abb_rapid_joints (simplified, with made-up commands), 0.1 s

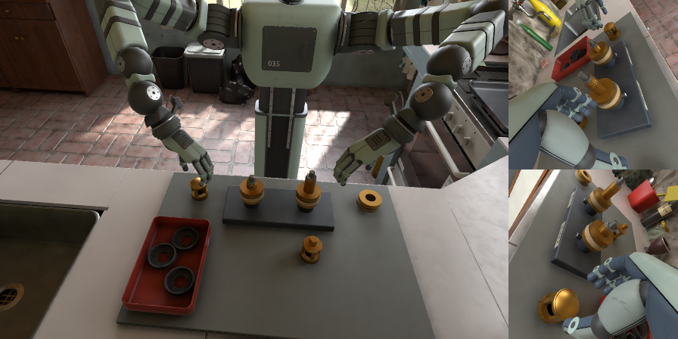R joints 139 47 24 112 16 -23 -87, 472 -204 94, 0 0 -100, 43 90 0, 52, tips 12 7 105, 18 72 105, 3 72 105, -11 72 102. L joints 124 51 57 106 39 -28 -85, 478 156 137, -10 -5 -99, -43 90 0, 68, tips 12 1 104, 18 -79 105, 3 -79 106, -11 -79 102. Torso joints 782. Base. Camera 994 -29 610, -73 -5 -69, -8 100 1
T_ROB_R: MoveAbsJ [139.3,47.1,24.1,111.6,15.7,-23.2,-87.4], v10, fine, tool0;
T_ROB_R: g_MoveTo 51.7;
T_ROB_R: Set_thumb [12.5,7.4,104.7];
T_ROB_R: Set_index [18.0,71.5,105.2];
T_ROB_R: Set_middle [3.4,71.9,104.8];
T_ROB_R: Set_ring [-10.8,72.4,102.1];
T_ROB_L: MoveAbsJ [124.2,50.6,57.1,105.5,39.2,-28.5,-85.3], v10, fine, tool0;
T_ROB_L: g_MoveTo 67.8;
T_ROB_L: Set_thumb [12.5,1.0,104.5];
T_ROB_L: Set_index [17.7,-79.4,105.3];
T_ROB_L: Set_middle [2.8,-79.4,105.6];
T_ROB_L: Set_ring [-10.6,-79.4,101.9];
Set_torso [781.6];
Set_base [0.0,0.0,0.0];

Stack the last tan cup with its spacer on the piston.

T_ROB_R: MoveAbsJ [139.4,47.1,24.1,111.6,15.7,-23.2,-87.4], v10, fine, tool0;
T_ROB_R: g_MoveTo 51.8;
T_ROB_R: Set_thumb [12.6,7.0,104.7];
T_ROB_R: Set_index [18.0,71.7,105.2];
T_ROB_R: Set_middle [3.4,71.7,104.8];
T_ROB_R: Set_ring [-10.7,72.6,102.1];
T_ROB_L: MoveAbsJ [123.3,57.0,53.1,109.5,38.1,-23.2,-92.8], v300, fine, tool0;
T_ROB_L: g_MoveTo 68.0;
T_ROB_L: Set_index [17.3,-79.4,105.3];
T_ROB_L: Set_middle [2.9,-79.6,105.6];
T_ROB_L: Set_ring [-10.5,-79.0,101.9];
